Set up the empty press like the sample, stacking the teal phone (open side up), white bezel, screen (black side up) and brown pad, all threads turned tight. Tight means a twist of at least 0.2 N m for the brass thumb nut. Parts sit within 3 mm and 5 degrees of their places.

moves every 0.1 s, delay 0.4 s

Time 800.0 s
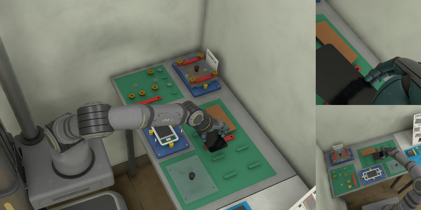C548 R546756445501600500591500540055t512506604i518573606m504575605e459677400

R446508520e465491511
R454517517
R471523512
R486523506
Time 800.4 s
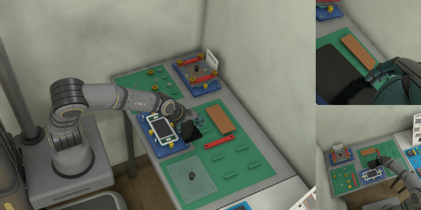C548 R525754454501600500591500540055t512506604i518573606m504575605e443666409

R496516502
hold
hold
hold
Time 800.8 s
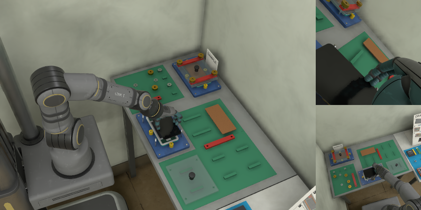C548 R508759460500600500592500540055t512506604i518573606m504575605e433663415

hold
R501501500
R501502500500501500500
R501504500
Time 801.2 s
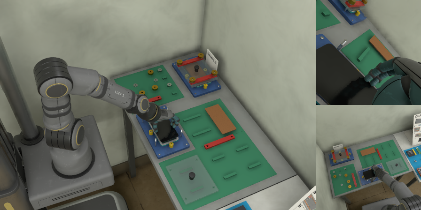C548 R507763460500600500591500541055t512506604i518573606m504575605e433662421

R501504500
R501505500
R501505500
R500505500
R500505499
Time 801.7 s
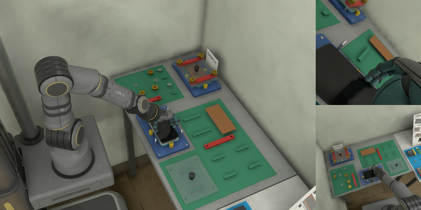C548 R507763460500600500592500540055t512506604i518573606m504575605e434662422

R500505499
R501505500
R501503500
hold
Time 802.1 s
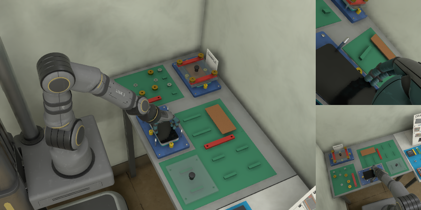C548 R507765461500600500592500540055t512506604i518573606m504575605e434662426

hold
hold
Rt501510500i499494500m500497500
R501499500t501501501i500501500m500501500
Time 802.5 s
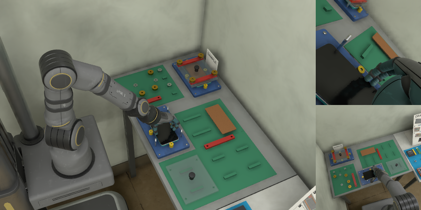C548 R507767460500600500592500540055t512506604i518573606m504575605e435662429

Rt501494500i500506500m500503500
Rt501493500i500507500m500504500
Ri500505500
Rt500497500
R500499500
R500497500
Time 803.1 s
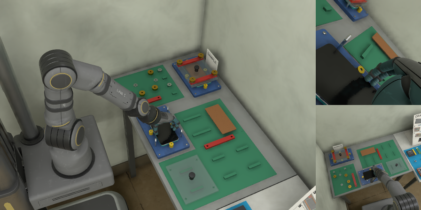C548 R507767460500600500592500540056t513506605i518574606m504576606e435662428

R500495500
R500493499
R501494499
hold
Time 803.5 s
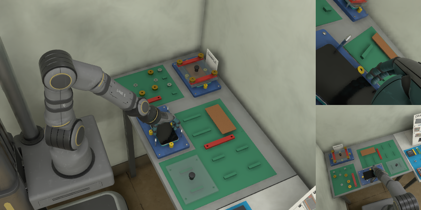C548 R507767461500600500592500540067t513499605i518579606m504579606e435662428

hold
R500500500
hold
hold
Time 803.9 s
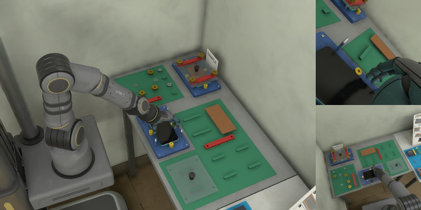C548 R507765460500600500592500540067t513499605i518579606m504579606e434662425

R508495502t500501500i500499500m500498500
R516490505t500504500i500496500m500495500
R520490507
R520494507i500496500m500495500
R520497507t500503500i500497500
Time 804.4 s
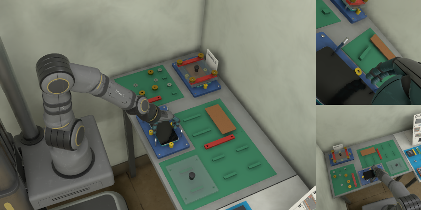C548 R507765460500600500592500540067t513499605i518579606m504579606e434662424

R520498507t500501500i500499500m500499500
R520499506t500506500i500497500m500498500
R519499506t500502500i500499500m500500499
R524498508t500503500i500498500m500498500
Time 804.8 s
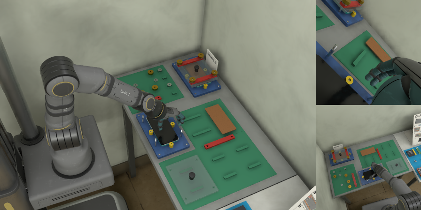C548 R512762462500600500592500540059t513503605i518575606m504574606e438663423

R538498513t500499500i500501500m500501500
R553498518500499500500i500500499
R563498521m500501500
R565498521500499499500
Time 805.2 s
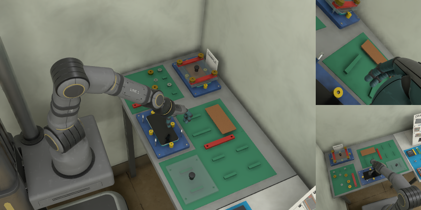C548 R519761465500600500592500540053t513507605i518572606m504572605e445664422

R564497521
R559497520i500500501
R548498516
R534498511
